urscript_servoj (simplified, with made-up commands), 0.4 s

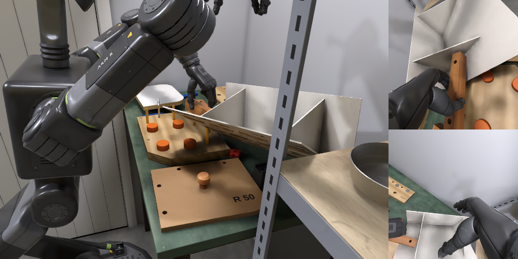R joints 141 18 -77 68 -90 106 -129, 492 -75 433, 0 0 -100, 100 0 0, 96, tips 15 -12 123, 21 106 124, 4 106 125, -13 107 122, -28 104 102. L joints 125 37 -103 114 98 -56 30, 437 44 125, -8 5 -100, -65 75 9, 32, tips 26 -26 124, 17 -82 126, 5 -64 124, -10 -43 56, -22 -38 54. Torso joints 209. Base. Camera 159 -761 492, 27 84 -47, 95 -30 1
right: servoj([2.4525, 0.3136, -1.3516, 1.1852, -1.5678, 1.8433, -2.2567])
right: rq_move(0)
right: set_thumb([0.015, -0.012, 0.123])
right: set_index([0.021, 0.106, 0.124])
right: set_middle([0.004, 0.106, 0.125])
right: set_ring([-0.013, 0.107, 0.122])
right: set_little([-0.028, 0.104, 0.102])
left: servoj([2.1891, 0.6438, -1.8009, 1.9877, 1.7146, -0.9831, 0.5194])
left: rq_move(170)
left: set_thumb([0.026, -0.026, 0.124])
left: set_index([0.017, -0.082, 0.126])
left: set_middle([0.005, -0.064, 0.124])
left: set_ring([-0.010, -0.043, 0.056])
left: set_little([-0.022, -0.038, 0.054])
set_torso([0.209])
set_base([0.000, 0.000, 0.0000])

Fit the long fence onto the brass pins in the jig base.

left: servoj([2.1843, 0.6441, -1.7947, 1.9862, 1.7164, -0.9822, 0.5091])
left: rq_move(211)
left: set_thumb([0.015, -0.045, 0.118])
left: set_index([0.020, -0.076, 0.126])
left: set_middle([0.006, -0.059, 0.123])
left: set_little([-0.021, -0.038, 0.054])
set_base([0.000, 0.000, 0.0002])
